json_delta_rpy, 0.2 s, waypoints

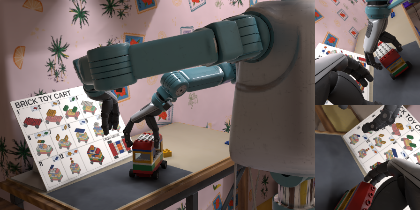R 453 149 127, -1 1 -100, 90 43 0, 73, tips 15 2 124, 24 90 125, 7 90 125. L 460 280 208, 0 1 -100, -50 86 0, 42, tips 15 -18 124, 24 -76 126, 6 -75 126. Base. Camera -529 1146 585, 66 -72 -23, -74 -67 -2

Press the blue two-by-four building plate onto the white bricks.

{"right": {"position": {"x": -0.1, "y": 0.1, "z": 0.6}, "grip": 0.77, "thumb": {"thumb_x": 0.0, "thumb_y": 0.3, "thumb_z": -0.1}, "index": {"index_x": -0.1, "index_y": 1.3, "index_z": -0.1}, "middle": {"middle_x": 0.0, "middle_y": 0.9, "middle_z": 0.0}}, "left": {"position": {"x": 0.0, "y": -0.1, "z": -0.1}, "thumb": {"thumb_x": -0.1, "thumb_y": -0.1, "thumb_z": 0.0}, "index": {"index_x": 0.0, "index_y": -0.1, "index_z": 0.0}, "middle": {"middle_x": 0.0, "middle_y": -0.1, "middle_z": 0.0}}, "base": {"forward": 0.1, "left": -0.2, "turn_left": 0.0}}
